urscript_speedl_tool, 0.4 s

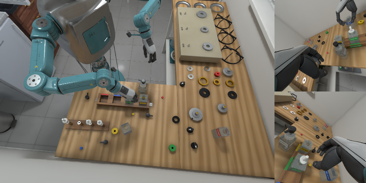R -41 719 297, 3 100 3, 93 -2 -36, 30, tips 15 24 124, 24 69 125, 6 69 125. L 74 676 551, -1 100 0, -58 -1 81, 28, tips 15 -25 124, 24 -68 126, 6 -69 126. Base. Camera 893, 1 90 43, 100 -1 0

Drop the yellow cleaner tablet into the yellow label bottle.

speedl(in_tool([-0.098, 0.047, 0.156, 0.05, -0.07, -0.82]), a=5) # right
rq_move(174) # right
set_thumb([0.000, 0.000, 0.000]) # right
set_index([0.000, 0.000, 0.000]) # right
set_middle([0.000, 0.000, 0.000]) # right
speedl(in_tool([0.000, 0.000, 0.000, 0.00, 0.00, 0.00]), a=5) # left
rq_move(179) # left
set_thumb([0.000, 0.000, 0.000]) # left
set_index([0.000, 0.000, 0.000]) # left
set_middle([0.000, 0.000, 0.000]) # left
set_base([0.000, 0.000, 0.000])
